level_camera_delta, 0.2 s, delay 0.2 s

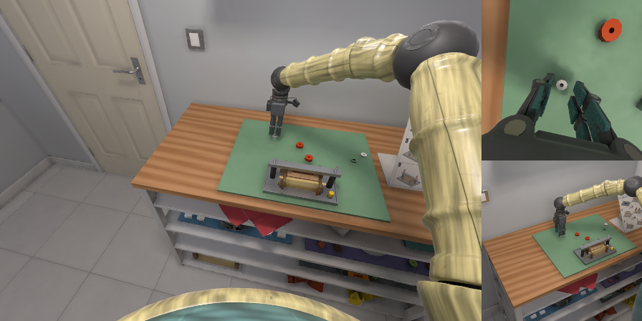R 157 580 799, 0 100 0, -22 0 -97, 37. Base. Camera 640, 0 70 72, 100 0 0

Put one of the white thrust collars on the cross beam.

R500517500 B500500500
